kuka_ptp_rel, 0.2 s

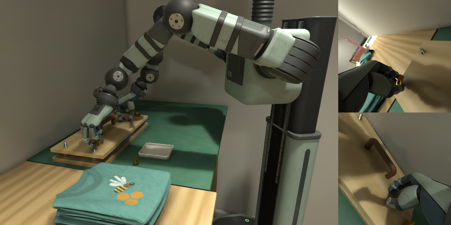R joints 120 15 47 113 60 22 18, 504 -131 59, 0 0 -100, 96 -26 0, 13, tips 12 27 104, 20 52 105, 5 52 105, -8 34 56. L joints 117 -15 30 73 61 -16 44, 590 107 73, 3 0 -100, -60 -80 -2, 8, tips 11 -28 105, 20 -48 106, 5 -48 105, -9 -37 47. Torso joints 682. Base. Camera 450 785 378, -12 -94 -31, -99 13 -1

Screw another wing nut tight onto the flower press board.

R: GRIP(16.8)
L: PTP_REL {A1 -0.75, A2 -0.13, A3 -0.22, A4 -0.28, A5 -0.18, A6 0.40, A7 0.26}
L: GRIP(0.0)
